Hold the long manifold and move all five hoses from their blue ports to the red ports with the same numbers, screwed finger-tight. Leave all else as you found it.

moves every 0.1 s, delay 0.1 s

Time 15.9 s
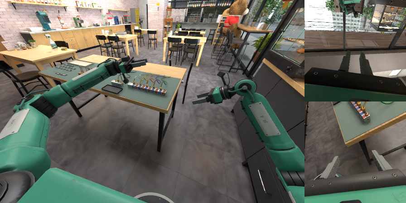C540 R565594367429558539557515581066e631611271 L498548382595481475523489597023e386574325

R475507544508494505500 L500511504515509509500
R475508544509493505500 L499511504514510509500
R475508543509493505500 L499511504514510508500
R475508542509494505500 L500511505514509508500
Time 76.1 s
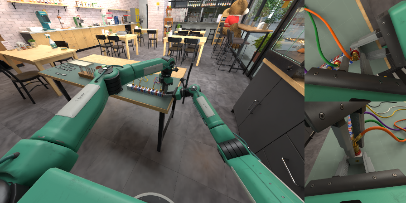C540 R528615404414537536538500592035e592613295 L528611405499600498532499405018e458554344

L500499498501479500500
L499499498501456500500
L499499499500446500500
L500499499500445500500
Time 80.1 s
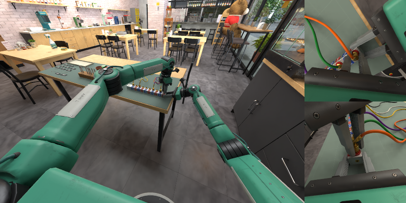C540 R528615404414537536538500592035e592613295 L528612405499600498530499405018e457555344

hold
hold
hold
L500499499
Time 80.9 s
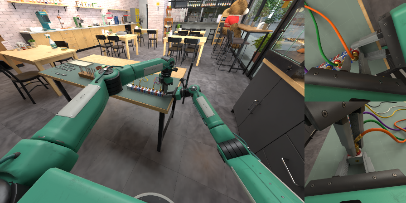C540 R528615404414537536538500592035e592613295 L528612405499600498560499420018e457555344

L500499498501445500500
L500499499500444500500
L500498499500445500500
L500499498500444500500
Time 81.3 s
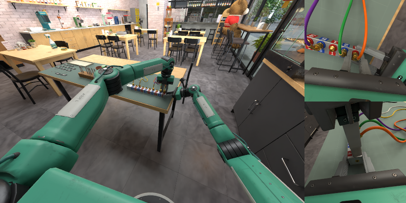C540 R528615404414537536538500592035e592613295 L528612405499600498600500491018e457555344

L500499498501452501492e504497498
L499499499500491501500
L500498499500532500493
L500498499500552499500
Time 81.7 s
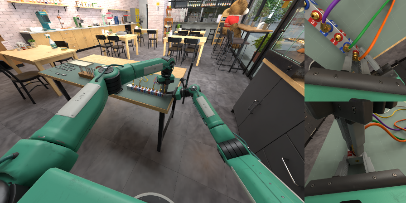C540 R528615404414537536538500592035e592613295 L528612405499600498600501507015e458554344

L500498499500556500500
L500498499500555500500
L500498498500555499500
L500498498500555499500
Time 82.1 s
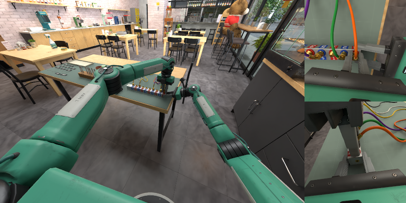C540 R528615404414537536538500592035e592613295 L528612405499600499573500431015e457554344

L500498498500553500510
L500498499500533500503
L500498498499507500500
L499499498500478500500
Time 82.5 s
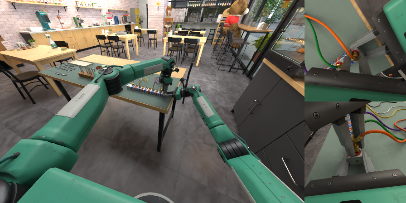C540 R528615404414537536538500592035e592613295 L528611405499600499532499405018e457555344

L500499498500456500500
L500499499500446500500
L500499499501444500500
L500499498501445500500
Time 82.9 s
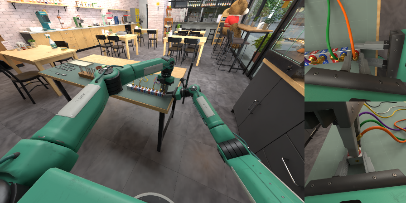C540 R528615404414537536538500592035e592613295 L528612405499600499587500451018e457554344

L499498498500444500500
L499498499500445500500
L500499499500452501492
L500499499500491501500
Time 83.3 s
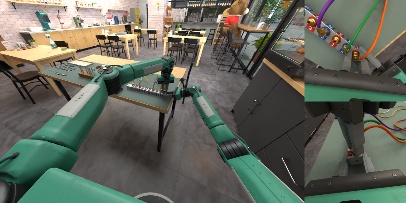C540 R528615404414537536538500592035e592613295 L528611405499600498596501528016e457554344

L500499498500533500500
L500499498500552499493
L500499498500555500500
L500499498500556500500
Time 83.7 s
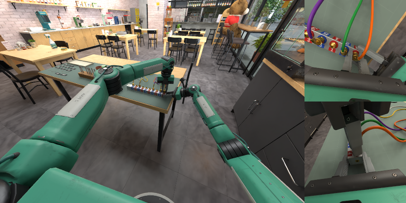C540 R528615404414537536538500592035e592613295 L528612405499600499594501466015e457555344

L500499498500556499500
L500498498500555499500
L500498498499551500510
L500498498499532500503
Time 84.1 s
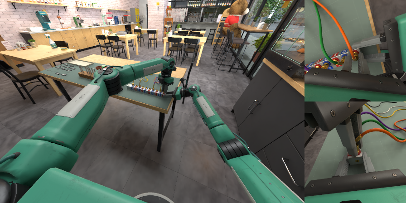C540 R528615404414537536538500592035e592613294 L528612405499600499540499408019e457555344

L500498499500509500500
L499499499501479500500
L499499499501456500500
L499499499500446500500e505498499
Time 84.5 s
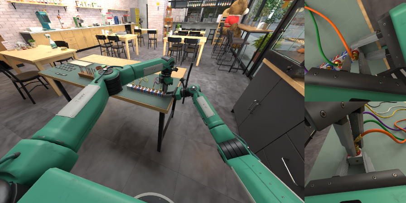C540 R528615404414537536538500592035e592613295 L528611405499600499559500420018e457555344

L500499499500444500500
L501498498501443500500
L500499498501444500500
L499499498500444500500
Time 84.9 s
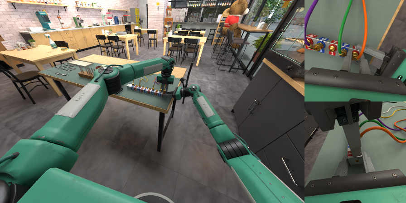C540 R528615404414537536538500592035e592613295 L528611405499600499600501492018e457554344

L500498499500453500492
L500498499500491500500
L500498499500532500493
L500498498500552500500
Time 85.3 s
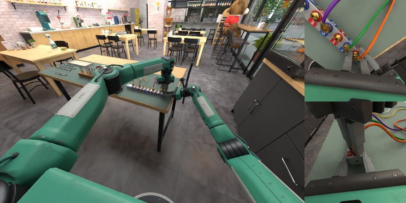C540 R528615404414537536538500592035e592613295 L528611405499600498600501507015e457554344

L500498498500556500500
L500498498500556500500
L500498498500555500500
L500498498499555500500
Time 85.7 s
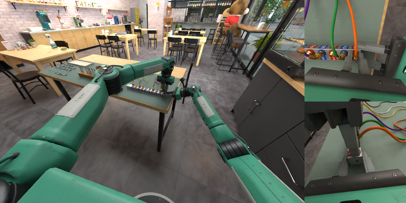C540 R528615404414537536538500592035e592613295 L528611405499600499572500430015e457554344

L500498498499551500510
L500498498500533500503
L499498499500508500500
L499499499500479500500
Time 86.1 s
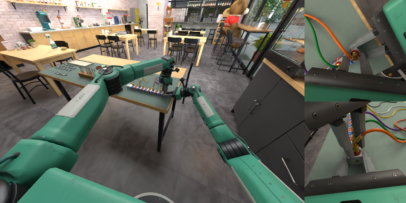C540 R528615404414537536538500592035e592613295 L528611405499600499532499405018e457555344

L500499498500456500500
L500499498500446500500
L500499499501444500500
L500499499501444500500
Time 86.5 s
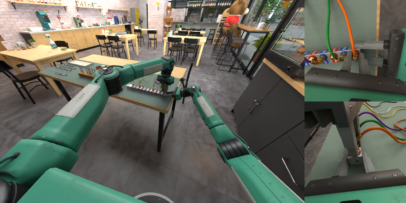C540 R528615404414537536538500592035e592613295 L528611405499600499587500451018e457555344

L500499498500445500500
L500499498500444500500
L500499499500452501492e506498498
L499498499500491500500
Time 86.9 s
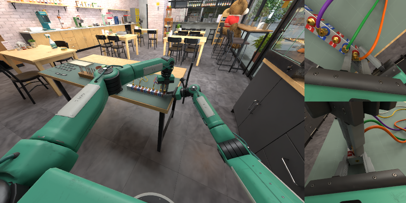C540 R528615404414537536538500592035e592613295 L528611405499600498596501528015e458554344

L500498499500533500500
L500498499500552500500
L500498499500555500493
L500498498500556500500
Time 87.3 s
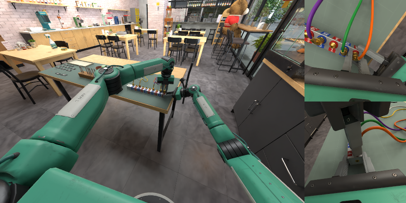C540 R528615404414537536538500592035e592613295 L528612405499600498594501466015e458554344

L500498498500556499500
L500498498500556499500
L500498498500551500510
L500498498500533500503
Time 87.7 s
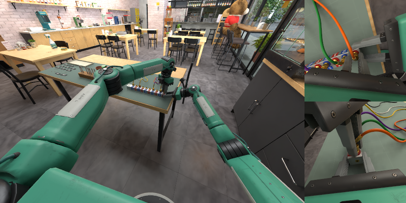C540 R528615404414537536538500592035e592613294 L528612405499600499539499408025e457555344

hold
L499499499
hold
hold
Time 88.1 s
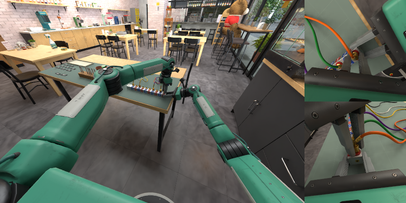C540 R528615404414537536538500592035e592613295 L528612405499600499530499405018e457555344

L500499499500500500500
hold
L500499498
hold
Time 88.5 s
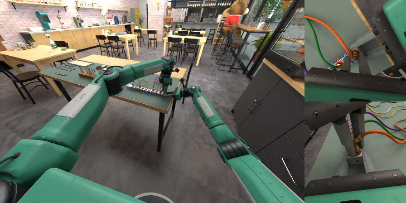C540 R528615404414537536538500592035e592613295 L528612405499600499530499405018e457555344

hold
hold
L500498498500497500500
L500498498500482500500
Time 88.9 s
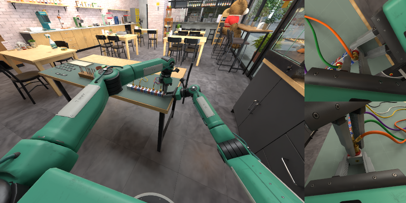C540 R528615404414537536538500592035e592613295 L528612405499600499531499405018e457555344

L500499499500465500500
L500499499500457500500
L500499498501455500500
L499498498501455500500
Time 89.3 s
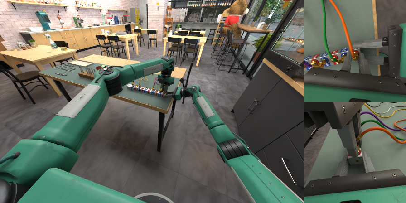C540 R528615404414537536538500592035e592613295 L528612405499600499579500439018e457555344

L499498498500455500500
L500499499500455500500
L500499499500455501500
L500499498500455501500
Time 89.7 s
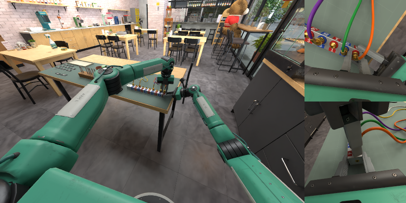C540 R528615404414537536538500592035e592613295 L528612405499600498600501502018e457555344

L500499498501462500492
L500499499501497500500
L499498499500535500493
L499498499500553500500
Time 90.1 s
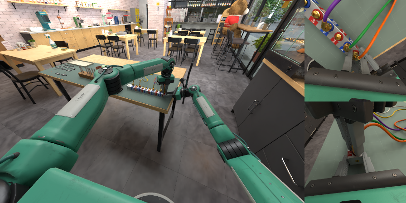C540 R528615404414537536538500592035e592613295 L528612405499600499600501509015e457555344

L499498499500555500500
L500498499500556500500
L500498499499555500500
L500498499499555500500
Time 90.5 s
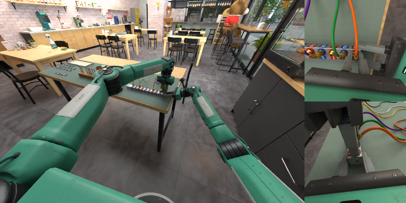C540 R528615404414537536538500592035e592613295 L528612405499600498573500432015e457555344

L500498499500552499510
L500498498500533499503
L500499498500508500500
L500499498500479500500
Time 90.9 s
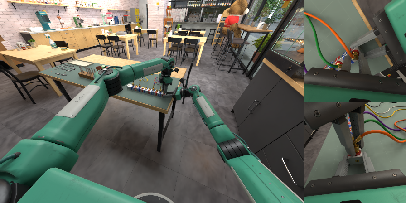C540 R528615404414537536538500592035e592613295 L528612405499600498534499406018e457556344

L500499498500456500500e505497499
L500499499501446500500
L500498499501445500500
L499498498500445500500
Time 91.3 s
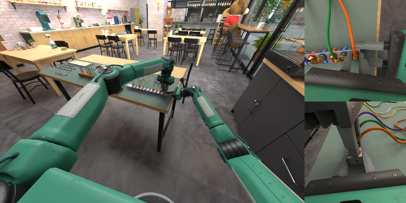C540 R528615404414537536538500592035e592613295 L528611405499600499588500453018e457553344

L499498498500444500500
L500499499500444501500
L500499499500452501492
L500499498500492500500
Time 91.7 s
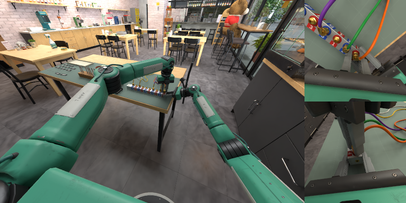C540 R528615404414537536538500592035e592613295 L528611405499600498595502530015e458553344

L500499498500532500500
L500499498500552500500
L500499498500556500493
L499499498500555499500
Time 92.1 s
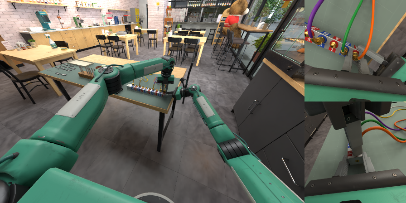C540 R528615404414537536538500592035e592613295 L528611405499600499594501467015e458554344

L499499498500555499500
L499499498500556500500
L499498498499552500510
L500498498499533500503
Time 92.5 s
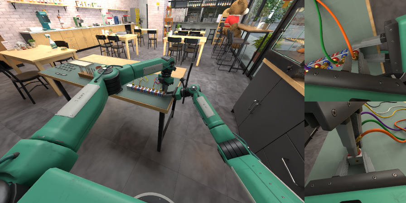C540 R528615404414537536538500592035e592613295 L528611405499600499541499409016e457554344

L500498498500507500500
L500499499500479500500
L499499499500456500500
L500499498501446500500
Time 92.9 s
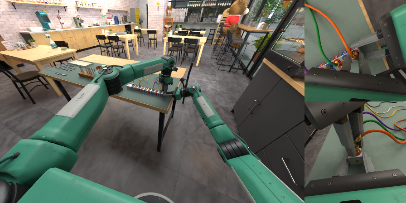C540 R528615404414537536538500592035e592613295 L528611405499600498561499421018e457554344

L500499498501444501500
L499499499500445500500
L500499499500445500500
L500499499500445500500
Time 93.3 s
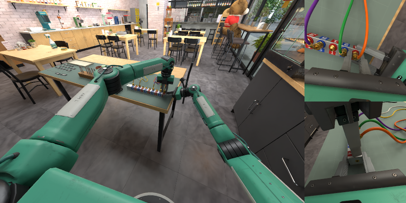C540 R528615404414537536538500592035e592613295 L528611405499600498600500493018e457554344

L500498499501452501492
L499498499501491501500
L499498498500532500493
L499498498499552500500
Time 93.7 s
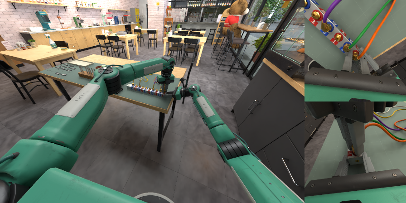C540 R528615404414537536538500592035e592613295 L528611405499600499600501508015e457554344

L500498498500555500500
L500498498500556500500
L500498498499556500500
L500498498499556500500
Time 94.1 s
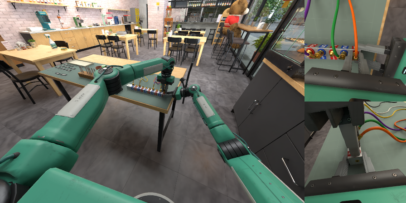C540 R528615404414537536538500592035e592613294 L528611405499600499573500432015e457555344

L500498498500552499510
L499498498500532499503
L499498498500508500500
L500499499500479500500
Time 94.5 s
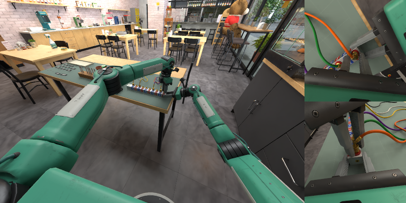C540 R528615404414537536538500592035e592613295 L528611405499600499533499406018e457555344

L500500499500456500500
L499500499500446500500e506498500
L500499499500445501500
L500498498500445500500
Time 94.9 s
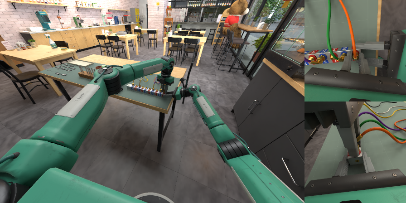C540 R528615404414537536538500592035e592613295 L528611405499600498588500452018e457554344

L500498498501444500500
L499498499501444501500
L500499499500452500492
L500499498500490500500
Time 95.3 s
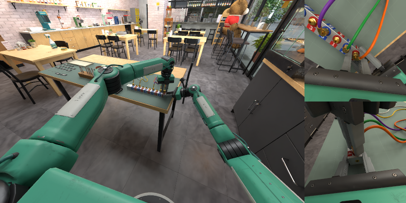C540 R528615404414537536538500592035e592613295 L528611405499600498595501530015e457553344

L500499498500533500500
L500499498500552500500
L500499498500556500493
L500499498500556500500
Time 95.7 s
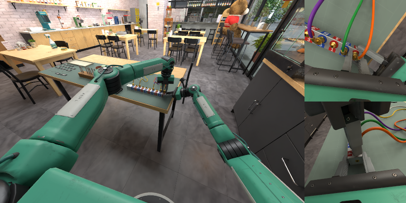C540 R528615404414537536538500592035e592613295 L528611405499600499595501467015e457554344

L500499498499556500500
L500499498499555500500
L500499498499551500510
L500498498500532500503
